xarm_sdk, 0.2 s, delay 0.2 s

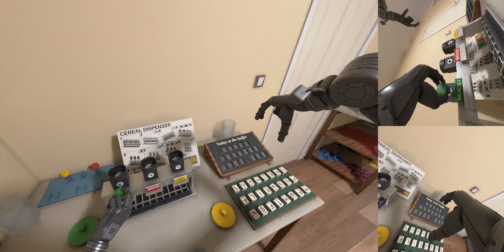R 490 -193 440, 17 5 -98, 92 36 17, 89, tips 15 -6 125, 24 98 126, 6 99 126, -10 40 66, -22 39 59. L 348 308 184, 88 48 -1, -43 78 -46, 26, tips 15 -26 124, 24 -67 125, 6 -67 125, -11 -43 56, -22 -42 51. Base. Head 8 32. Camera 84 12 678, 84 11 -54, 13 -99 0
right.set_servo_cartesian([489.7, -193.1, 439.9, 170.1, 1.0, 111.3])
right.set_gripper_position(791)
right.move_thumb(15.1, -5.7, 124.6)
right.move_index(23.9, 98.2, 126.0)
right.move_middle(5.9, 99.0, 125.6)
right.move_ring(-9.8, 40.3, 66.1)
right.move_little(-21.6, 38.8, 59.1)
left.set_servo_cartesian([348.1, 307.6, 183.9, -91.0, 62.4, -62.2])
left.set_gripper_position(232)
left.move_thumb(15.0, -25.7, 124.2)
left.move_index(23.7, -66.8, 125.3)
left.move_middle(5.5, -66.9, 125.1)
left.move_ring(-10.5, -43.1, 55.6)
left.move_little(-22.1, -41.9, 50.9)
base.move(0.0, 0.0, 0.0)
head.move(7.6, 31.8)

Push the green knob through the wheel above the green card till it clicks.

right.set_servo_cartesian([489.9, -193.0, 439.8, 170.1, 0.9, 111.3])
right.move_thumb(15.2, -5.6, 124.6)
right.move_index(23.9, 99.1, 125.9)
right.move_middle(5.8, 99.6, 125.6)
right.move_ring(-9.9, 40.5, 66.0)
right.move_little(-21.4, 38.8, 59.1)
left.set_servo_cartesian([369.8, 319.6, 184.2, -91.0, 62.4, -62.2])
left.set_gripper_position(102)
left.move_thumb(18.0, -55.1, 113.0)
left.move_index(21.4, -50.0, 119.5)
left.move_middle(5.4, -51.4, 119.0)
left.move_ring(-10.3, -42.5, 55.6)
left.move_little(-21.7, -41.8, 50.9)
